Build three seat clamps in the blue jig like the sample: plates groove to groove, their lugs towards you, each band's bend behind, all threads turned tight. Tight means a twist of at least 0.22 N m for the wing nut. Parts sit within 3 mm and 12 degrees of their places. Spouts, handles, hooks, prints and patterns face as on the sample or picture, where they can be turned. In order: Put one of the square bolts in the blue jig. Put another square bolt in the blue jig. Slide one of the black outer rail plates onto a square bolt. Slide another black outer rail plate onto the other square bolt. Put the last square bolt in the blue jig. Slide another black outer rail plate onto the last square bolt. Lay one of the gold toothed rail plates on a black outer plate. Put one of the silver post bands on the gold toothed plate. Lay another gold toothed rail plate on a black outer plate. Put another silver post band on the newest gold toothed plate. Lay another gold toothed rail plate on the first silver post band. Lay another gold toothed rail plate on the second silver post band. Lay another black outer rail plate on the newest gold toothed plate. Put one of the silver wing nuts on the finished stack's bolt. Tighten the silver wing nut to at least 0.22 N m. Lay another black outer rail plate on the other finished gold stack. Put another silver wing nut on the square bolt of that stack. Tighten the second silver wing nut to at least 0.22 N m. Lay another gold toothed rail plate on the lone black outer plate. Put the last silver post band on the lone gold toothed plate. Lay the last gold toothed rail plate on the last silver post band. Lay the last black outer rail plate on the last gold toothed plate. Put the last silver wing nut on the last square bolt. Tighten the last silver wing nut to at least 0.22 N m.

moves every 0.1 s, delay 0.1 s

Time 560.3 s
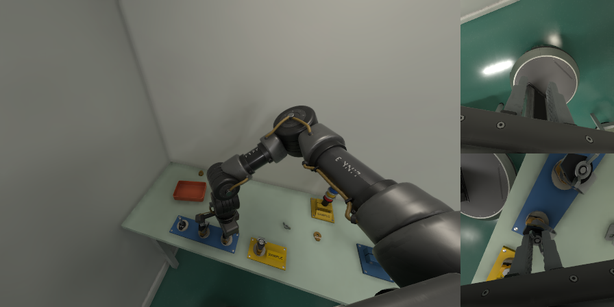C543 R496667321500600500466500594016e543563338 L430686248500600500574500567030e421636172

R500501500500555500500
R500501500500555500500
R500501500500556500500e506509500
R501501499500556500500
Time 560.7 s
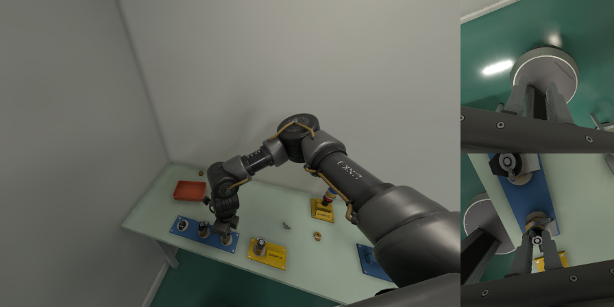C543 R496667321500600500547500588016e546568338 L430686248500600500574500567030e421636172

R500501499500555500500
R500501499500554500500
R500501500500555501500e503503500
R500501500500555501500e500499500
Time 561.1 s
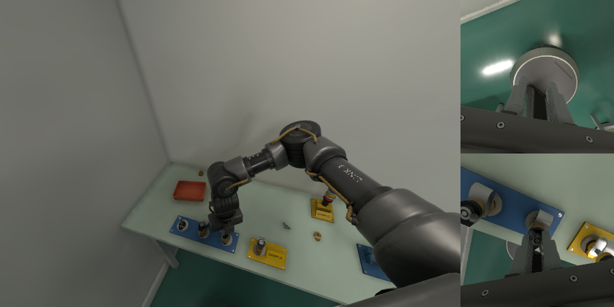C543 R496667321500600500597500524016e548573338 L430686248500600500574500567030e421636172

R500501499500555500500
R500501499500555500500e499500500
R500501500499555500500
R500501500499555500500e501501500
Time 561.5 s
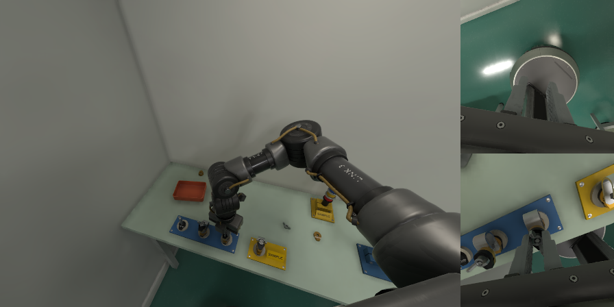C543 R496667321500600500583500444016e548572338 L430686248500600500574500567030e421636172

R500501499500555500500e498497500
R500501499500556500500
R500501500500555500500e500501500
R500501500500556500500e498499500
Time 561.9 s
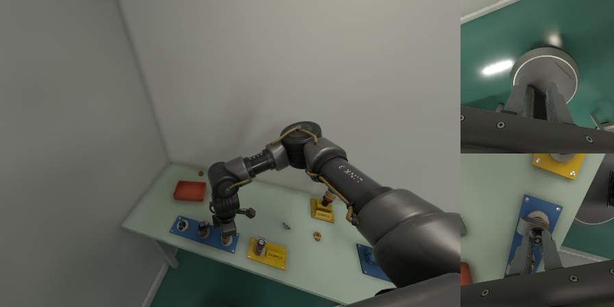C543 R496668321500600500514500401016e548573338 L430686248500600500574500567030e421636172

R500501500500555500500
R499501500500553500500e501502500
R500500500500544500500e498494501
R500500500500533500500
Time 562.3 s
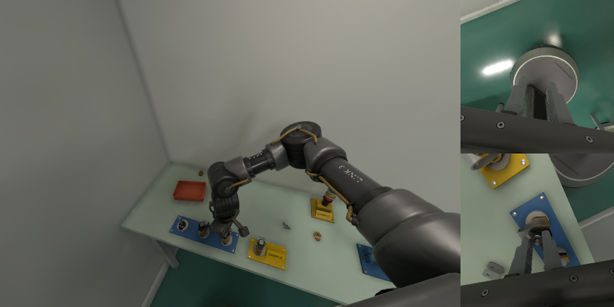C543 R496668321500600500439500421016e548573338 L430686248500600500574500567030e421636172

R500500500500518500500
hold
hold
R500500500500502500530
hold
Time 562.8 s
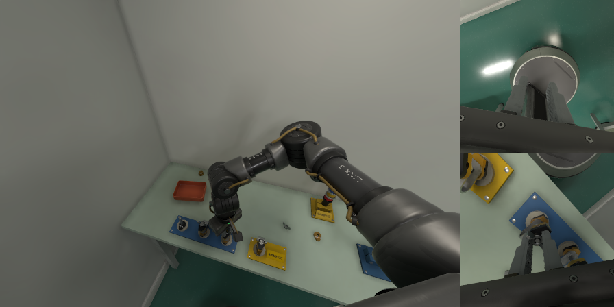C543 R496668321500600500424500435016e548573338 L430686248500600500574500567030e421636172

hold
hold
hold
hold
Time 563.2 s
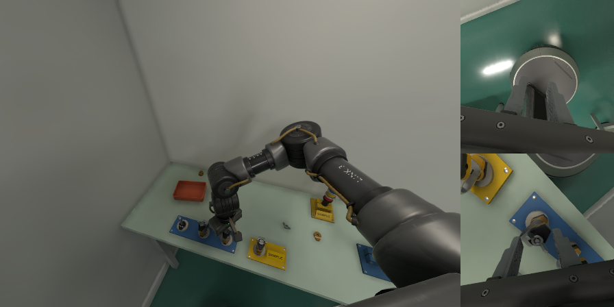C543 R496668321500600500423500436046e548573338 L430686248500600500574500567030e421636172

R500499500
R500490500
R500480500
R500477500
R500479499e499478503
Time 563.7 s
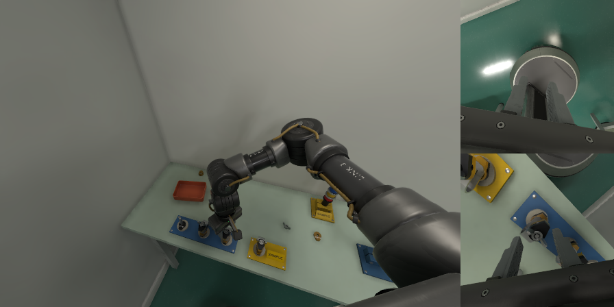C543 R496663321500600500423500437046e548570338 L430686248500600500574500567030e421636172

R500487500e498482502
R500496500e500492501
hold
hold
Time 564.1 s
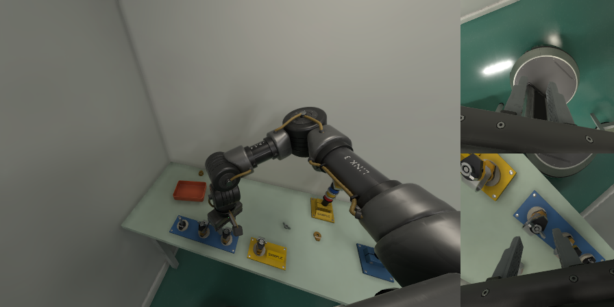C543 R496657321500600500423500437046e548564339 L430686248500600500574500567030e421636172

B500500502
B502500510
B504500521
B505500532
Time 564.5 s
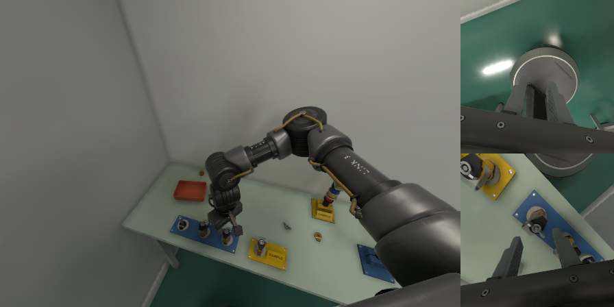C543 R496657321500600500423500437046e548564339 L430686248500600500574500567030e421636172

B507500542
R499500500 L499500499 B509500552
B510501560
R499500500 B511501567
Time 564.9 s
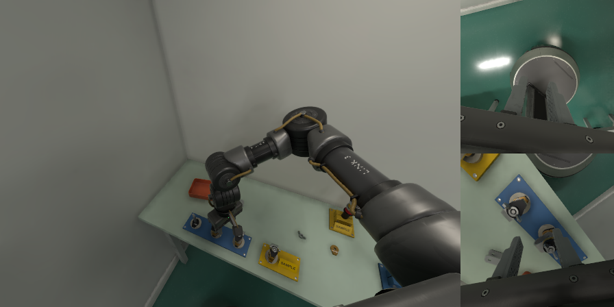C543 R496658321500600500423500437046e548564339 L429686248500600500574500567030e421636172

B512501570
B513501574
B513501577
B513501577
